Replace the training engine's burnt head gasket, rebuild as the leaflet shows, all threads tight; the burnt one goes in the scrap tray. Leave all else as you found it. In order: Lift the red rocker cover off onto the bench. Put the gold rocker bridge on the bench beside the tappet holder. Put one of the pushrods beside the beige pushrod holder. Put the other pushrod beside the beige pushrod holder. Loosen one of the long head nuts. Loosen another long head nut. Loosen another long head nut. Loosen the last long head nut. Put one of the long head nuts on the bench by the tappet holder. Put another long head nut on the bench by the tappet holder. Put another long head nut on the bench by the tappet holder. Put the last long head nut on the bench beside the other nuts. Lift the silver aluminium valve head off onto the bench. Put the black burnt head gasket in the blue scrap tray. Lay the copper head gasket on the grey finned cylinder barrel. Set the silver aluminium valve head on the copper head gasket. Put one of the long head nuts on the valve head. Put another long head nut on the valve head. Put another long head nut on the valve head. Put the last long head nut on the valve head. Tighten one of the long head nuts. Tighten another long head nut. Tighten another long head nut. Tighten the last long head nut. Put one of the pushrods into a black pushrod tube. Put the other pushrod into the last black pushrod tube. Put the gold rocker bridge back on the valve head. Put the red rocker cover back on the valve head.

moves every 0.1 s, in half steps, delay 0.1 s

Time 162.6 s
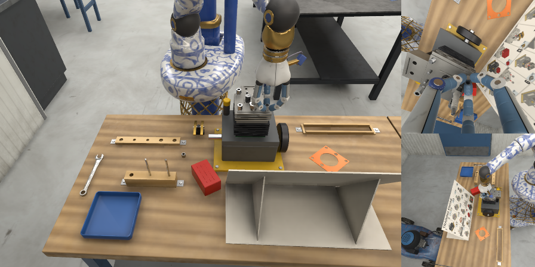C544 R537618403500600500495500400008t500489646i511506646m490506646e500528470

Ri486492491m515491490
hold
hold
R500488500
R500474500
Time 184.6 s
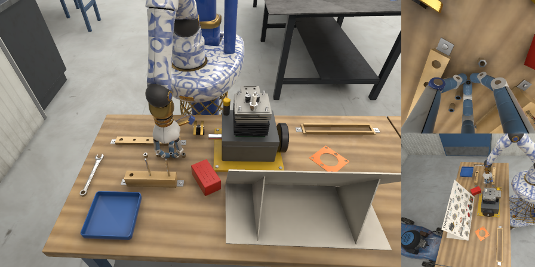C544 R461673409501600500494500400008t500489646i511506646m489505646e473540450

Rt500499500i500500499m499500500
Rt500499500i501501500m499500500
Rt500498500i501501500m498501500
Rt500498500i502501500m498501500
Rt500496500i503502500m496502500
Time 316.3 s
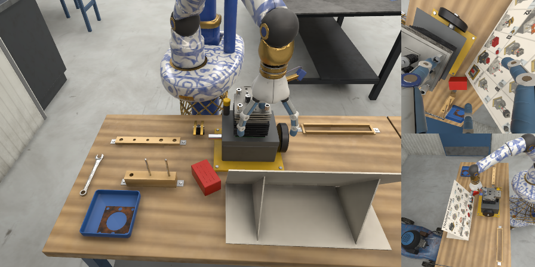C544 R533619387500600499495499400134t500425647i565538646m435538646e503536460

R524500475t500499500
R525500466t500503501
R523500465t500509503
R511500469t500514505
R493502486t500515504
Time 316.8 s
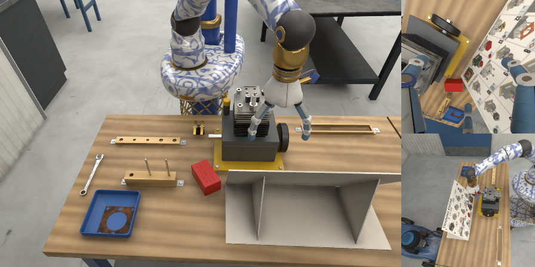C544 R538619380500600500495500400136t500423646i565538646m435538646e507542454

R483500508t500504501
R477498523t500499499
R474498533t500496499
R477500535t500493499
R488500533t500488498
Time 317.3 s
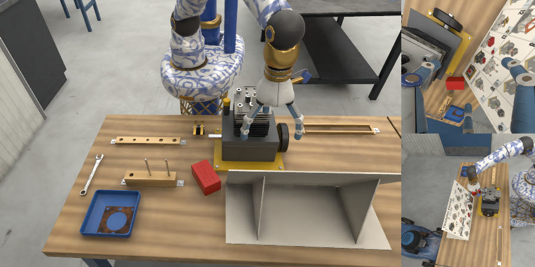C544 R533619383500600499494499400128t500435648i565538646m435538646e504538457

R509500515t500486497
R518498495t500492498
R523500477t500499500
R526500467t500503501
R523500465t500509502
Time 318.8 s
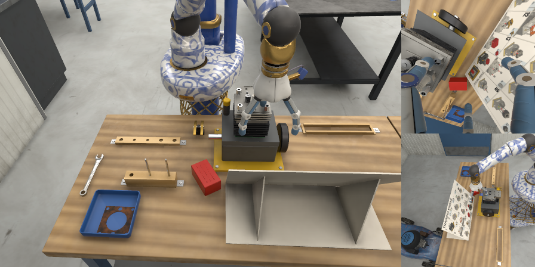C544 R534619387500600499495499400137t500422646i565538646m435538646e503535460

R525498466t500503501
R521500464t500509502
R509502468500502500500t500514504
R493502486t500514504
R483498508t500504501
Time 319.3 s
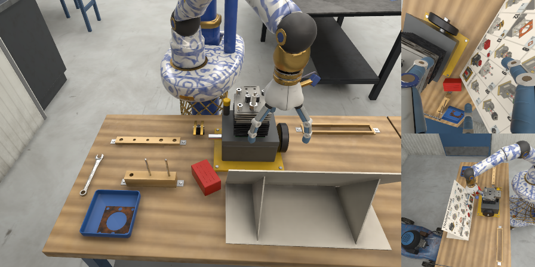C544 R538619379500600500494500400135t500425646i565538646m435538646e507543454

R476498525t500499500
R474498533
R479500536t500493499
R488500533t500488497
R499500523t500484497
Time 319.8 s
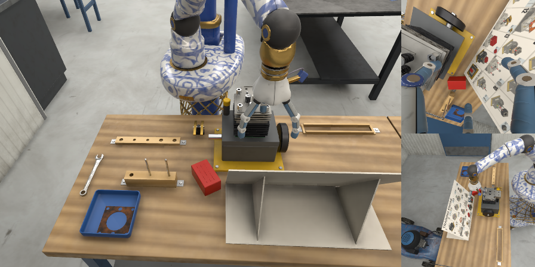C544 R532619385500600500494500400129t500433648i565538646m435538646e503537458

Rt500490497
Rt500499500
Rt500503501
Rt500504501
R507500493
R514500485
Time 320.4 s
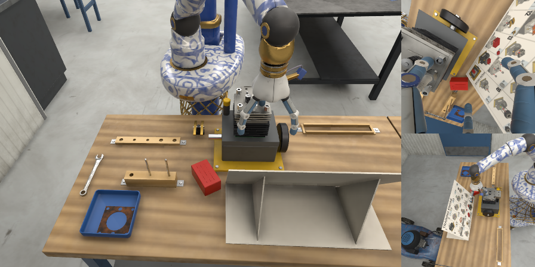C544 R532619387500600500494500400136t500423646i565538646m435538646e503535460

R524500475t500501500
R526498467t500502501
R524498463t500508502
R512500467t500514505
R491502485t500516505
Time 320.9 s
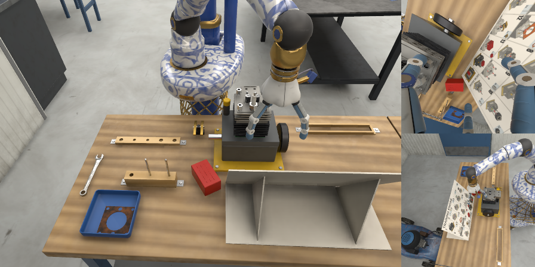C544 R538619382500600500495500400142t500414643i565538646m435538646e506541455

R482500505t500505501
R476498525t500499499
R474498533t500496499
R477500535
R489500531t500488498
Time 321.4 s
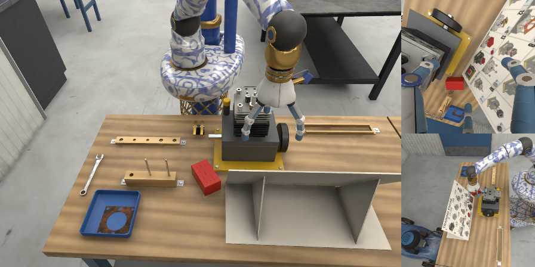C544 R534619383500600500494500400128t500434648i565538646m435538646e504538457

R507498514t500487497
R518498495
R523502477t500500501
R526500467t500503501
R523500465t500508502
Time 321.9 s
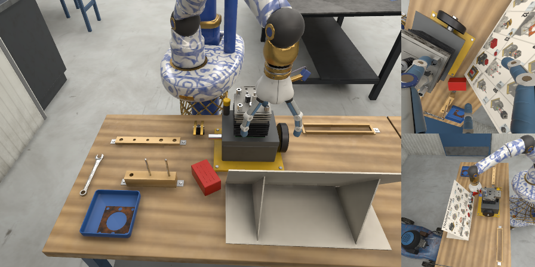C544 R535619385500600500495500400140t500417644i565538646m435538646e504538458

R512500467t500515504
R491502485t500515504
R482500505t500506501
R476498525t500499500
R474500533t500496499
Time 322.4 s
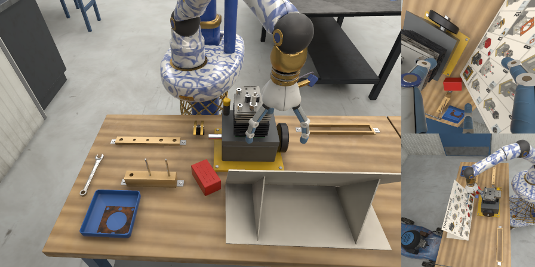C544 R536619380500600500494500400132t500428647i565538646m435538646e505542454

R479500536
R489500531t500488498
R506498516t500486497
R516498494t500492498
R523502477t500499500
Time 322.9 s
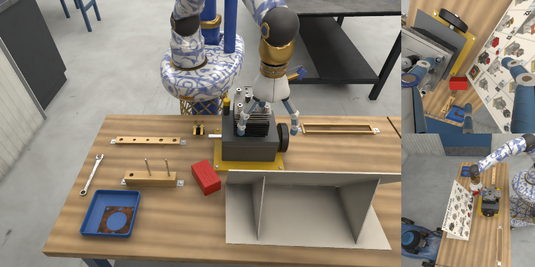C544 R533619387500600500494500400136t500423646i565538646m435538646e503536460

R526500467t500503501
R523500465t500509502
R514500468t500515505
R494504484t500515505
R484500506t500505501
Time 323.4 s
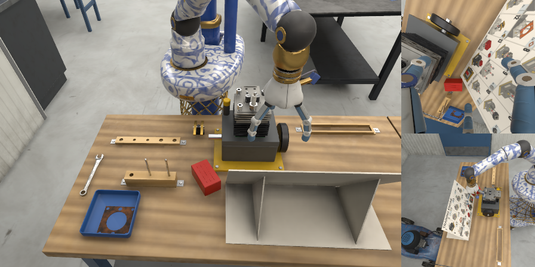C544 R538619379500600501494501400135t500425647i565538646m435538646e506543453

R476498525t500499499
R474500533t500497499
R478500533t500494499
R488500533t500487498
R506498516t500485497
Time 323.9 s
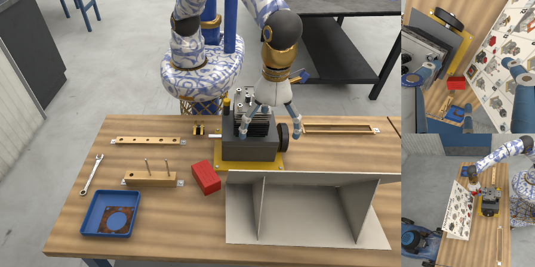C544 R532619384500600500494500400128t500435648i565538646m435538646e503537458

R518498495
R524502475t500499500
R525500466t500503501
R520500465t500509502
R511502469t500515504
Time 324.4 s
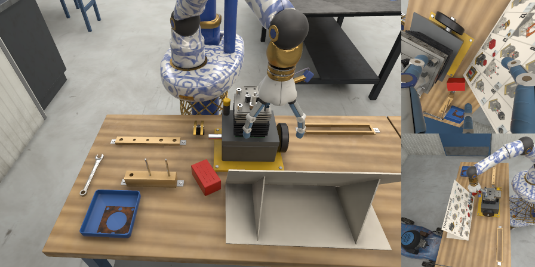C544 R537618383500600501495501400142t500413643i565538646m435538646e506541455

R495504485t500516504
R484500506t500506502
R476498525t500499500
R474498533
R478498533t500494499
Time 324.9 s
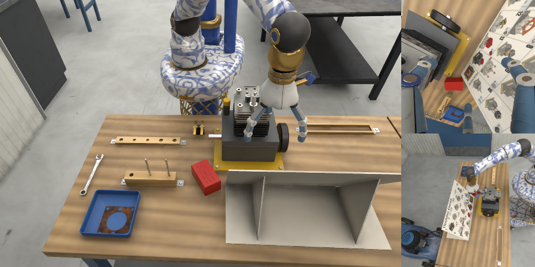C544 R535619382500600500494500400131t500430648i565538646m435538646e504540455

R488500533t500488498
R497500522t500485497
Rt500492498
Rt500499500
Rt500503500
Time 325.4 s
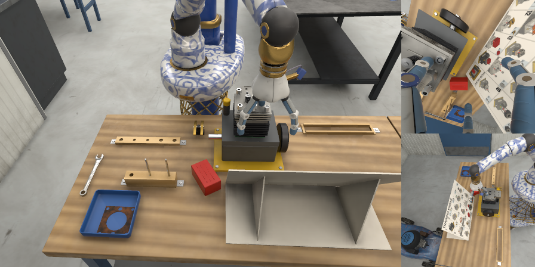C544 R532619387500600500494500400137t500421646i565538646m435538646e502535460

Rt500503501
R509498494
R518498488
R525500476
R526500467
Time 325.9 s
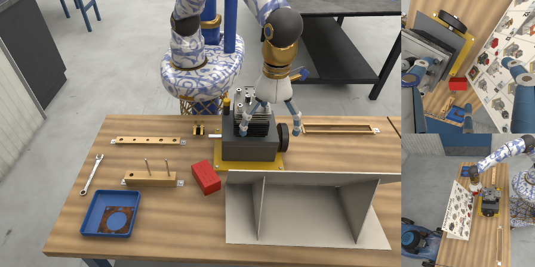C544 R534619386500600500495500400138t500420646i565538646m435538646e503536459

R521500464t500507502
R512502467t500514504
R489504483t500515504
R475500502t500505501
R480498520t500499500
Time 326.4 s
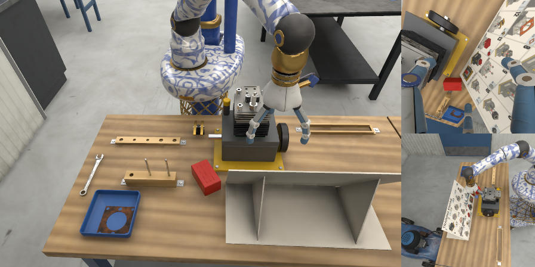C544 R536619380500600500494500400133t500428647i565538646m435538646e505542454

R493500529
R501500532t500497499
R501500532t500491498
R500502529t500484497
R500504526t500477496
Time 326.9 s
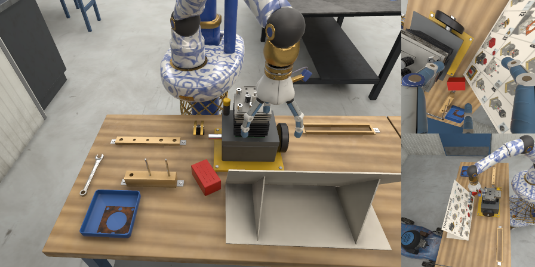C544 R534618385500600500494500400123t500442649i565538646m435538646e503537458

R498504521t500471494
R498506518t500466492
Rt500462490
Rt500458488
R501504517t500455486
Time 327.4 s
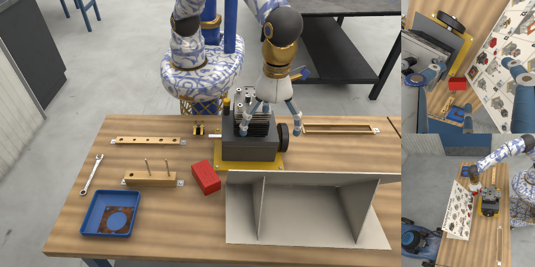C544 R534618385500600500493500400122t500444650i565538646m435538646e503536459

Rt500453484
Rt500453483
R497504522t500452481
R496504524t500452481
R497504522
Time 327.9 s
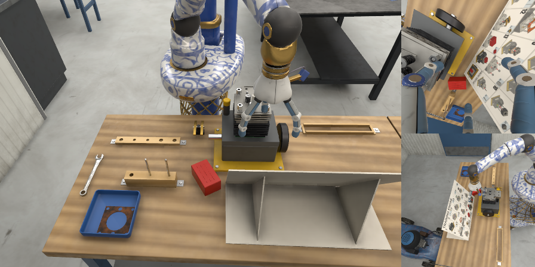C544 R533618385500600499493499400125t500440648i565538646m435538646e503536459

R503502521t500457483
R493500503t500508505
R491500496t500523512
R490500493t500529514
R488500485t500527510
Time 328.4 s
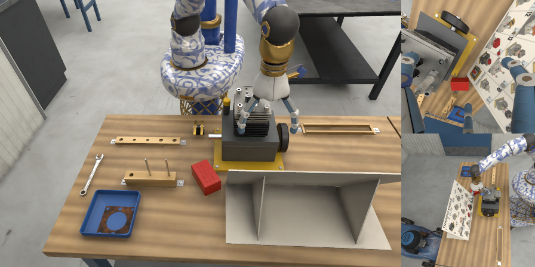C544 R532619388500600500494500400142t500410641i565538646m435538646e502535461

R495492478t500512504
R503486473t500502501
R503488481
hold
hold
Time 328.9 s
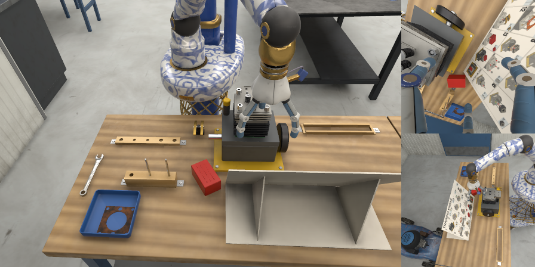C544 R531617383500600500494500400134t500425647i565538646m435538646e502538457

hold
R500490500
R500476500
R496456502
R492442502
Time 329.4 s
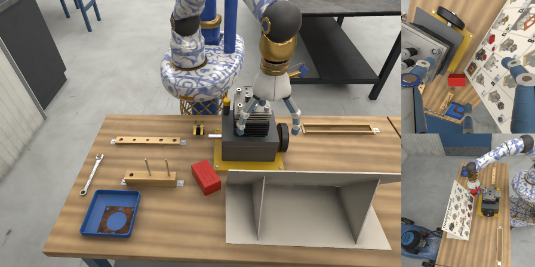C544 R531613383500600500494500400135t500425647i565538646m435538646e502537457

R486442503
R483454503
R476476508
R466496511
R450514515
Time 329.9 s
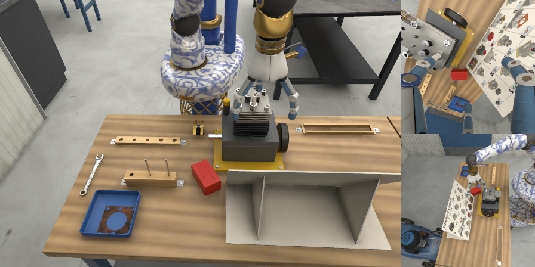C544 R527603384500600500494500400135t500425647i565538646m435538646e499534460

R437526519e481476526
R442536519
R459542516
R477548506
R490548501
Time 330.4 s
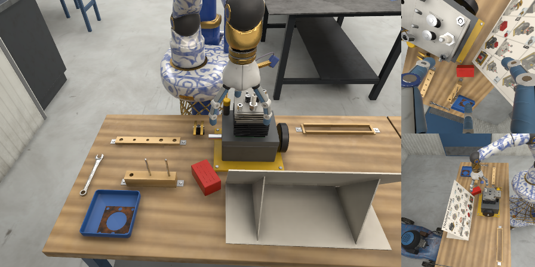C544 R514611388500600500494500400135t500425647i565538646m435538646e495529465

R497540501
R499528502
R501514503
hold
R500500500
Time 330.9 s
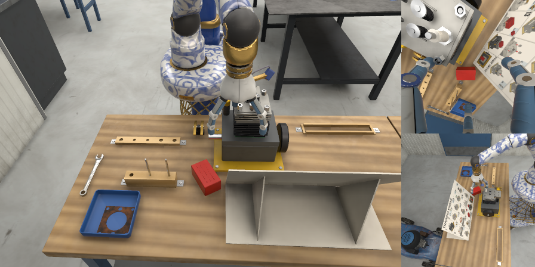C544 R513619388500600500494500400135t500425647i565538646m435538646e495530463

hold
R501500498
R509500494
R515500488
R523500477
R527498465498500499500
R527498463t500507502
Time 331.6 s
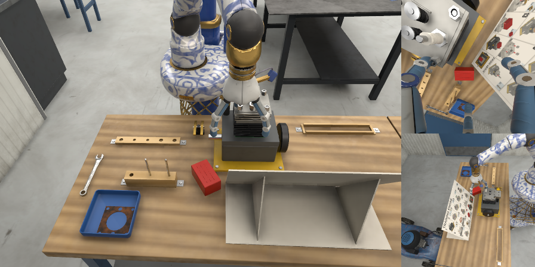C544 R515619386500600501495501400139t500418645i565538646m435538646e496532461

R516498465t500516505
R493500481t500519506
R481500504
R476498525t500499500
R475500534t500496499
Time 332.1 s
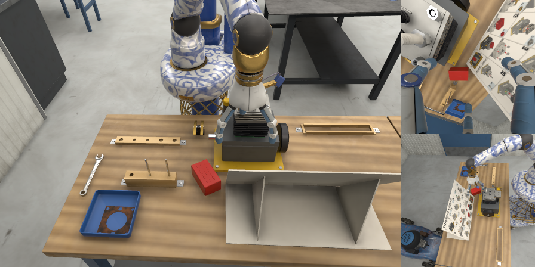C544 R517619381500600500495500400132t500429647i565538646m435538646e497535457

R478500533
R489500531t500489497
R506498516t500488497
R518498495t500493498
R524500475t500499500
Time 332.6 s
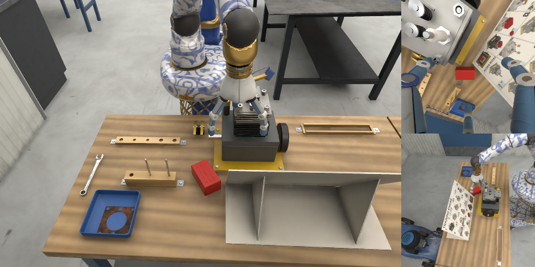C544 R514619388500600499495499400135t500424646i565538646m435538646e495530463

R526500464t500503501
R524500463t500509503
R512500467t500516505
R492502483t500519506
R482500505t500507502
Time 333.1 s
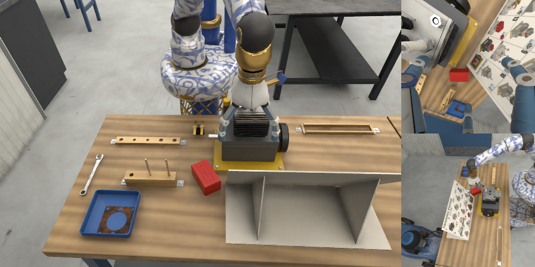C544 R519619381500600500495500400137t500422646i565538646m435538646e498536457

R476498525t500499500
R473498535t500496499
R477500535
R489500531t500489498
R507500514t500489497
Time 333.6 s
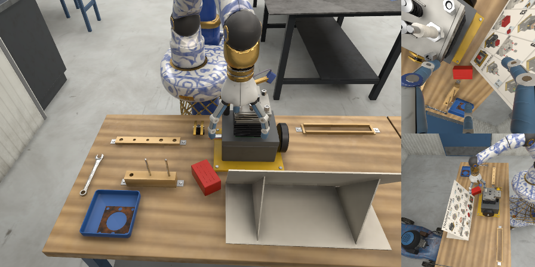C544 R513619386500600499494499400130t500432648i565538646m435538646e495531462

R519498493
R524500475t500501500
R526500467
R524500463t500509503
R513500466t500516505
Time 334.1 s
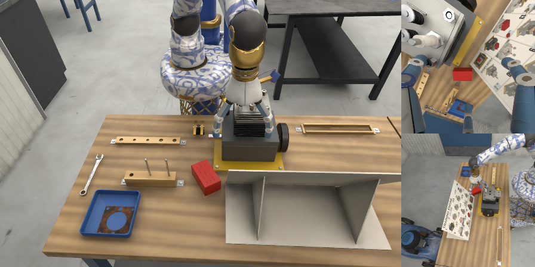C544 R517619385500600500495500400142t500412642i565538646m435538646e497533460

R492500483t500519506
R481500507t500507502
R476498525t500499500
R474500533t500496499
R478500533t500494498
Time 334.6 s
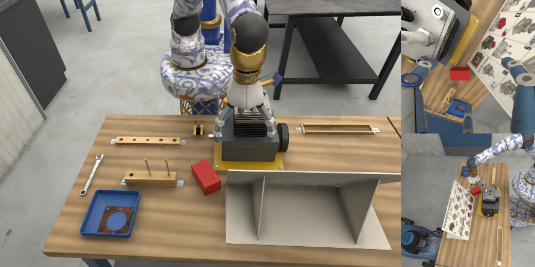C544 R516619383500600500494500400131t500431648i565538646m435538646e496534459

R489500531t500489497
R507498514t500487497
R518498495
R524500475t500500501
R526500467t500503501
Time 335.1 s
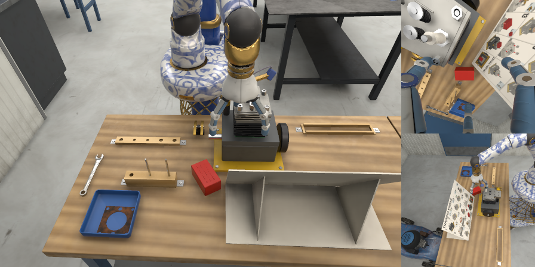C544 R515619387500600500495500400138t500419645i565538646m435538646e496532461

R524500463t500509503
R513500466t500516505
R492502483t500519506
R481500507t500507502
R476496525t500499500
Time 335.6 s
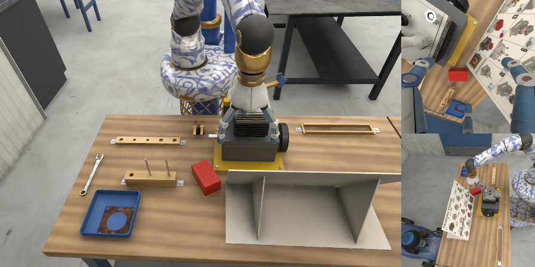C544 R518619381500600500494500400132t500428648i565538646m435538646e497535457

R475498534t500496499
R480500535t500494498
R488500533t500489497
R498500521t500487497
Rt500494498
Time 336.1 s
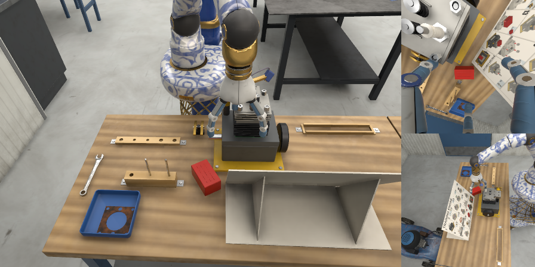C544 R513619387500600499495499400133t500427647i565538646m435538646e494530463

Rt500501500
Rt500503501
hold
R508500496
R516498487
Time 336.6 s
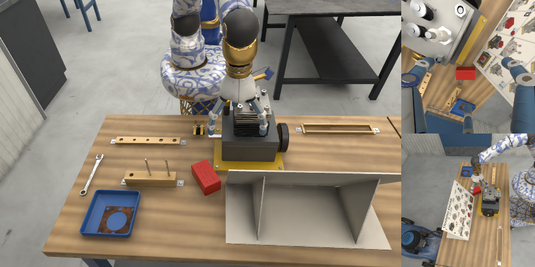C544 R514619388500600500494500400135t500424646i565538646m435538646e494530463

R524500475
R526500467
R526498464t500507502
R517498466t500515505
R495500482t500520506
